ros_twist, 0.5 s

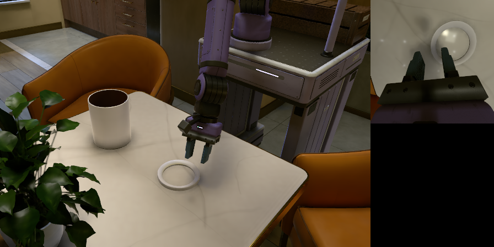R 912 221 846, 35 12 -93, 33 -95 0, 36. Camera 1440 648 1378, -63 -57 -53, -69 73 4

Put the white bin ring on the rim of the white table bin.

twist: {linear: {x: 0.012, y: 0.002, z: -0.076}, angular: {x: 0.00, y: 0.00, z: 0.00}}
gripper: {position: 0.036}
